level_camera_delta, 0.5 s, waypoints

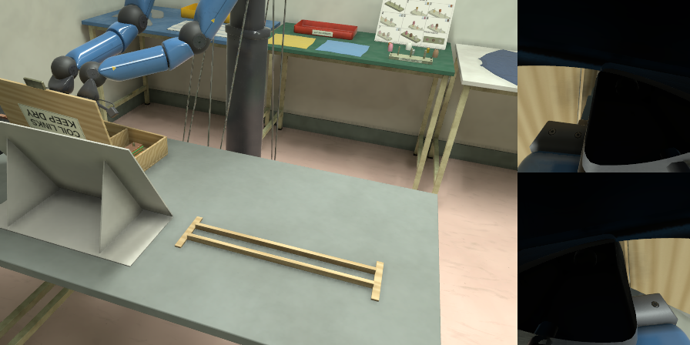R -600 627 1178, -20 85 -48, -33 -52 -79, 20. L -505 625 1136, -20 85 -48, 34 53 78, 20. Base. Camera 672, 3 51 86, 100 -5 0

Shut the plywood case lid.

R515412510501514490537 L541427534506500497540 B500500500
